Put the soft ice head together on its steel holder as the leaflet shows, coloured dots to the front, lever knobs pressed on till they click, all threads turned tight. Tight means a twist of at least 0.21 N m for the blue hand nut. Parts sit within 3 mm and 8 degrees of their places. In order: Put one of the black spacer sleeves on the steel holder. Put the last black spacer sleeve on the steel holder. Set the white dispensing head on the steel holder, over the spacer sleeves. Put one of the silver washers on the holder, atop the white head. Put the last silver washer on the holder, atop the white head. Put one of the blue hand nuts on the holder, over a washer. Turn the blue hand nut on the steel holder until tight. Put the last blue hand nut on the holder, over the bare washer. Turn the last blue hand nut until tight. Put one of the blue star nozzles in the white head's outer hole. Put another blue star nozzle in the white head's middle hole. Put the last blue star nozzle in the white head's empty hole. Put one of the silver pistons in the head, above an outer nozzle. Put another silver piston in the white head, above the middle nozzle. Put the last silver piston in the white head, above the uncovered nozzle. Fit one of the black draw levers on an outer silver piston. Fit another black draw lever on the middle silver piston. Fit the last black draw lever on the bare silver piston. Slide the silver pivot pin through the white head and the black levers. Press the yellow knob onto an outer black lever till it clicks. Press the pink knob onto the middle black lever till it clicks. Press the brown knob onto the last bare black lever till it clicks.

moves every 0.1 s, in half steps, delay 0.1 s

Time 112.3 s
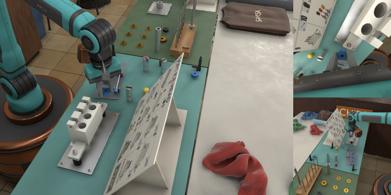C545 R462669422500600501413500451029

R483516488
hold
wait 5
R501498503
hold
hold
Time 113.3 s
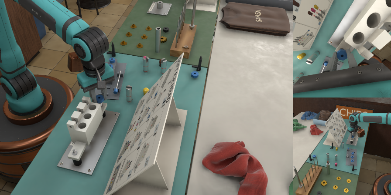C545 R458672419499600500417499445029

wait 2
R497498503
R497502503
R498504504
R499506502
R499506502
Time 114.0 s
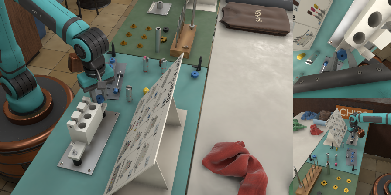C545 R458673419500600500417500445029

R499506502
R499504502
R499504502
R497506501
R497506503
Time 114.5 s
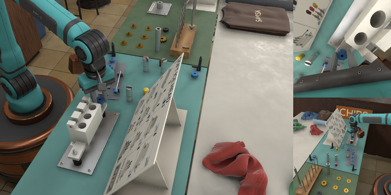C545 R458675419499600500417499445029

R499506502501500498500
R499504502
R499504502
R499504502
hold
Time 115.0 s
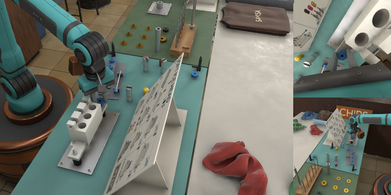C545 R458677419500600500417500445029

R499496502
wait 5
R498498504500522500500
R498500504500550500500
R498500504500584500500
R498500504500608500500
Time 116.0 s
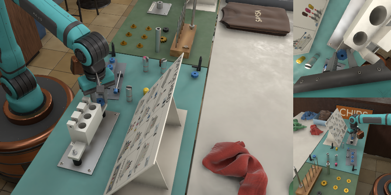C545 R458677419500600500411500454029

R498500504500624500500
R498500504500630500500
R498500504500632500500
R498500504500632500500
R498500504500632500500
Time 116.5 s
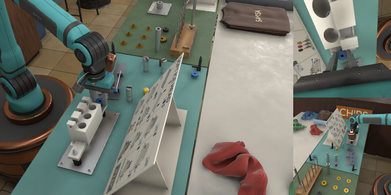C545 R458677419500600500407500538029

R498500504500630500500
R498500504500630500500
R498500504500632500500
R499500502500632500500
R499500502500632500500
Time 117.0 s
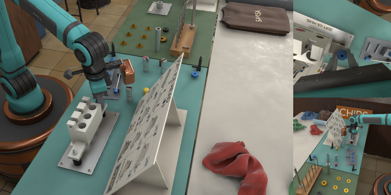C545 R458677419500600500478500598029

R499500502500632500500
R499500502500632500500
R499500502500632500500
R499500502500628500500
R499500502500612500500
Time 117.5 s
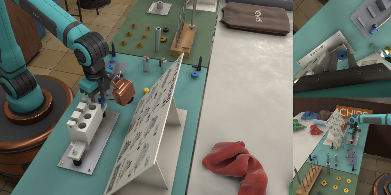C545 R458677419500600500568500573029

R499500502500584500510
R499500502500532500500
R499500502500478500500
R499498502500426500500
R499498502498394499500
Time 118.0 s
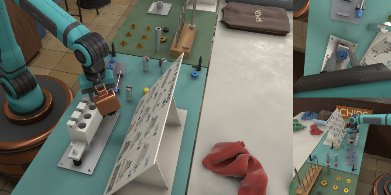C545 R458677419500600500594500534039

R499498502498376499500
R497496501500372500500
R497496501500370500500
R499498502500370500500
R499498502500368500500
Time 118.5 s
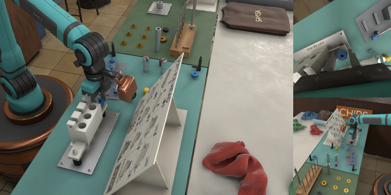C545 R458677419500600500536500593039

R499498502500370500500
R499496502500370500500
R499496502500370500500
R499496502500370500500
R497498501502370501500
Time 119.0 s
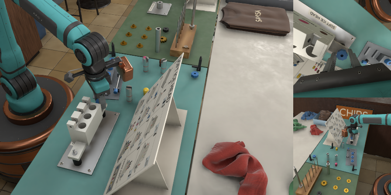C545 R458677419500600500444500583039

R497498501502370501500
R499498502500368500500
R499498502500368500500
R499496502500372500500
R499498502499390502500
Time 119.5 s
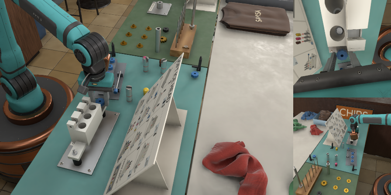C545 R458677419500600500400500501039

R499496502500416500493
R499498502500468500500
R499498502500522500489
R497498501500574500500
R499498502500606500500
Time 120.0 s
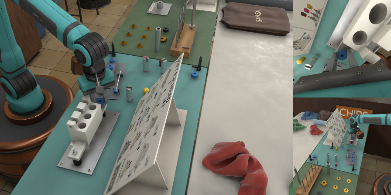C545 R458677419500600501411500454030

R499498502500624500500
R499498502500630500500
R499498502500632500500
R499498502500630500500
R499498502500630500500
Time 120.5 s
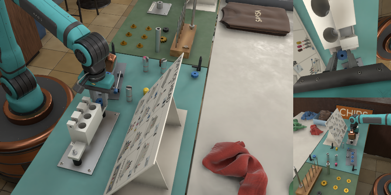C545 R458677419500600500407500538030

R499498502500630500500
R497498501498632499500
R497498501498632499500
R497498501500630500500
R497498501500630500500
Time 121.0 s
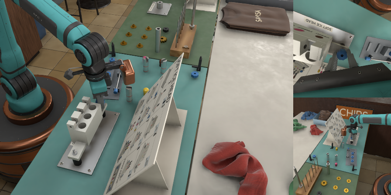C545 R458677419500600500479500598029

R497498501500630500500
R499498502499630502500
R498498504499630502500
R498498504500628500500
R498498504500612500500
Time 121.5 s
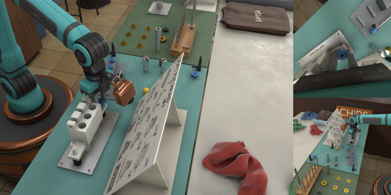C545 R458677419500600500568500573029

R498498504500584500510
R498498504500532500500
R499498502500478500507
R499496502500426500500
R499496502500394500500
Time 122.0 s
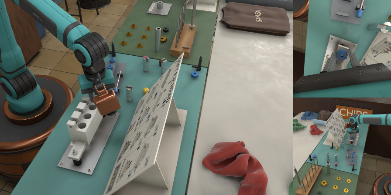C545 R458677419500600500594500534037

R497496501500376500500
R497498501500370500500
R497498501500370500500
R499498502500370500500
R499498502500370500500
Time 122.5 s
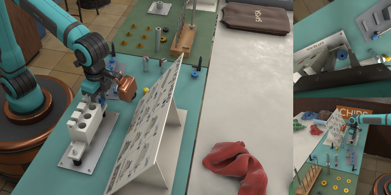C545 R458677419500600500536500593037

R499496502500370500500
R499496502500370500500
R499496502500370500500
R499498502500368500500
R499498502500368500500
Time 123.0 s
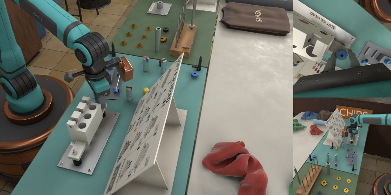C545 R458677419500600500444500583037

R499498502502370501500
R497498501502370501500
R497498501500370500500
R499496502500372500500
R499496502500390500500
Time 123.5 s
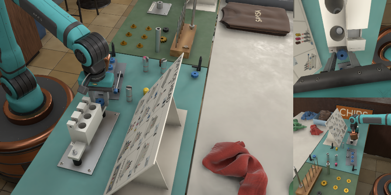C545 R458677419500600500400500501037

R499498502500412500500
R499498502500446500500
hold
R499496502499492502500
hold
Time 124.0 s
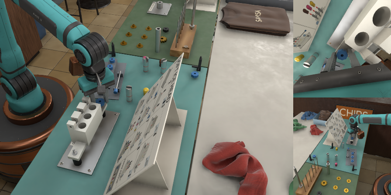C545 R458677419500600501416501445037

hold
hold
R499498502500524500495
R499498502500550500487
R499498502500584500500
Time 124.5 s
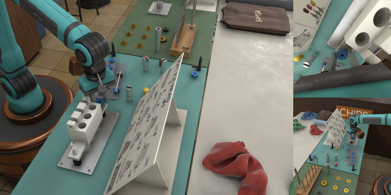C545 R458677419499600500415500447032

R499498502498608499500
R499498502498624499500
R499498502498628499500
R499498502500630500500
R499498502501630498500
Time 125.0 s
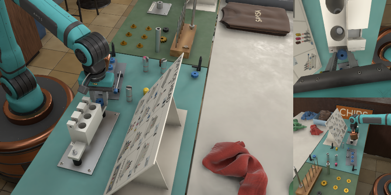C545 R458677419500600500402500520030

R499498502501630498500
R499498502500630500500
R499498502500632500500
R499498502498632499500
R499498502498630499500
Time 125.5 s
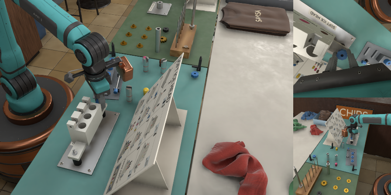C545 R458677419500600500460499592030

R499498502498630499500
R499498502500630500500
R499498502500630500500
R499498502500630500500
R499498502498628499500
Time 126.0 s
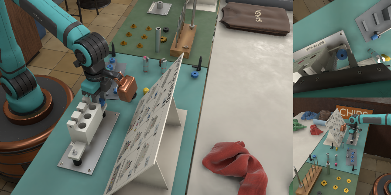C545 R458677419500600501553500585030

R499498502500612500500
R499498502500586500509
R499498502499532502500
R499498502499478502510
R499498502500426500506
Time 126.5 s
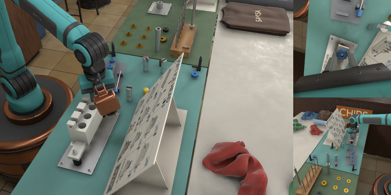C545 R458677419500600500596500529031

R499498502500394500500
R497496501500376500500
R497496503500370500500
R499496502501370498500
R499498502501370498500
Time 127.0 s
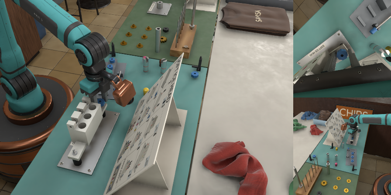C545 R458677419499600500553500585037

R499498502501370498500
R499498502500370500500
R497496501500370500500
R499498502500370500500
R499498502500370500500
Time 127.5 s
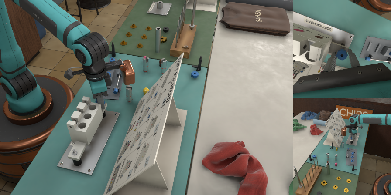C545 R458677419500600500461500592037

R499498502500368500500
R499496502500368500500
R497496501500370500500
R497496501500370500500
R497498501499374502500
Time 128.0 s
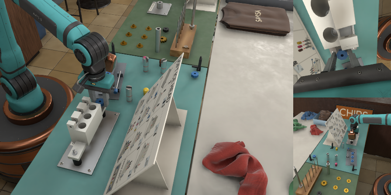C545 R458677419501600500402501520037

R499498502499388502500
R499498502499416502495
R499498502500468500500
R499498502500522500492
R499498502500574500500
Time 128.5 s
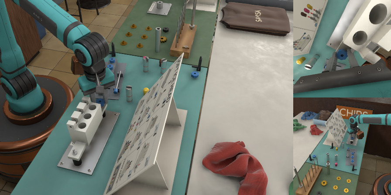C545 R458677419500600500413500450032

R499498502500606500500
R499498502500624500504
R499498502500628500500
R499498502500630500500
R499498502500630500500
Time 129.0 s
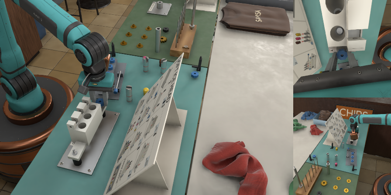C545 R458677419500600500402500519031

R499498502500632500500
R499498502500632500500
R499498502500630500500
R499498502500630500500
R499498502500630500500
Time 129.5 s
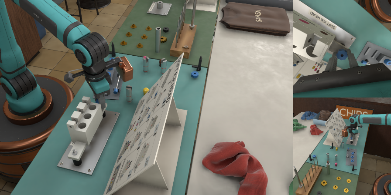C545 R458677419500600500460500592031

R499498502500630500500
R499498502500630500500
R499498502500630500500
R499498502500632500500
R499498502500628500500
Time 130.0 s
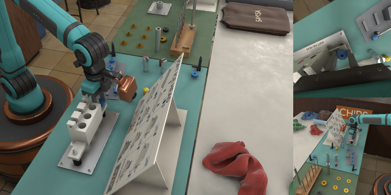C545 R458677419500600500552500585031

R499498502500612500500
R499498502500584500509
R499498502500532500500
R499498502500478500510
R499498502498426499506
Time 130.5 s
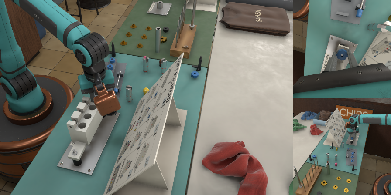C545 R458677419500600500596500529031

R499496502498394499500
R497496503500376500500
R497496501500372500500
R499498502500370500500
R499498502500370500500
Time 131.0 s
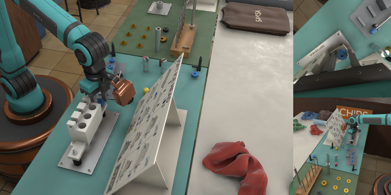C545 R458677419500600500553500585037

R499496502500368500500
R499496502500370500500
R499496502500370500500
R499498502502370501500
R497498501502370501500
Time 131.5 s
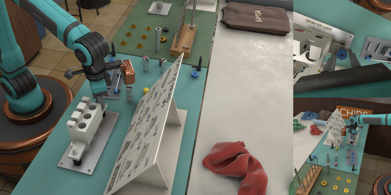C545 R458677419500600499461501592037

R497498501500370500500
R497498501500370500500
R499496502500368500500
R499498502500368500500
R499498502500372500500
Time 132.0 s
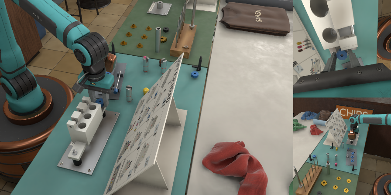C545 R458677419500600500402500520037

R499498502500390500500
R499496502499412502500
R499496502499446502500
hold
R499498502500492500500
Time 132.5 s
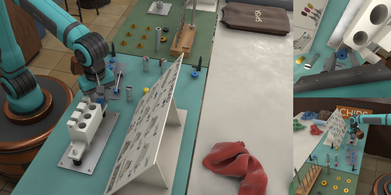C545 R458677419500600500415500447037

hold
hold
hold
R499496502500524500494
R499496502500550500487
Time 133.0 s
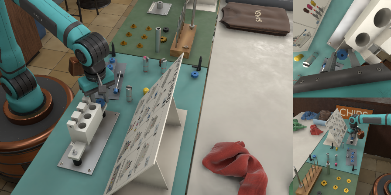C545 R458677419500600500417500445036

R499498502500584500500
R499498502500608500500
R499498502500624500500
R499498502500630500500
R499498502500630500500
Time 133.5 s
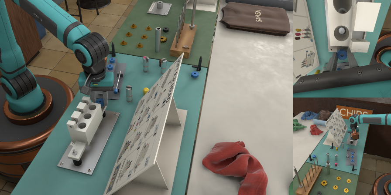C545 R458677419500600500400500510030

R499498502500630500500
R499498502500630500500
R499498502500630500500
R499498502500630500500
R499498502498630499500
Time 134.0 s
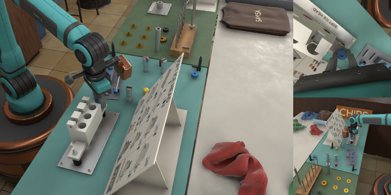C545 R458677419500600500451500587030

R499498502498632499500
R499498502498632499500
R499498502498632499500
R499498502498630499500
R499498502500630500500
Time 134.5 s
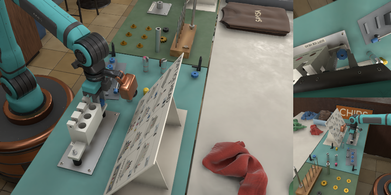C545 R458677419500600500545500590030

R499498502500626500500
R499498502500610500500
R499498502499584502510
R499498502499532502500
R499496502500478500500
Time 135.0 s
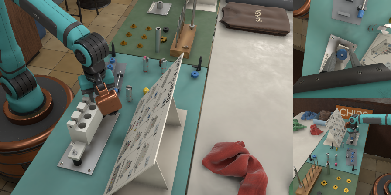C545 R458677419500600500595500530040

R499496502498426499500
R497496501498394499500
R497498501500376500500
R499498502500372500497
R499498502500370500500
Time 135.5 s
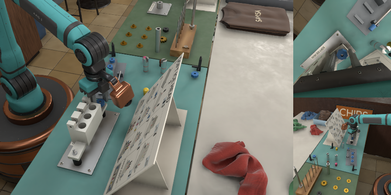C545 R458677419500600500561500579038

R498496504500370500500
R497496503500370500500
R499496502502370501500
R499498502502370501500
R499498502502370501500
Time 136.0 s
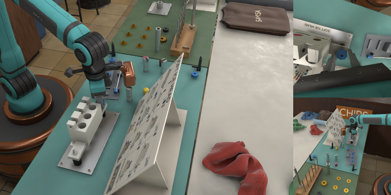C545 R458677419500600500470500595037

R499498502500370500500
R497496501500368500500
R499498502500368500500
R499498502500370500500
R499498502500370500500
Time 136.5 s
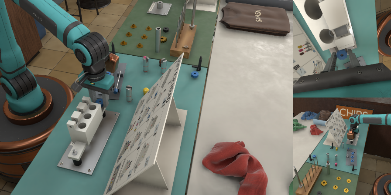C545 R458677419500600500404500529037

R499496502500374500500
R497496501500388500500
R499498502500416500495
R499498502499468502500
R499498502499522502493
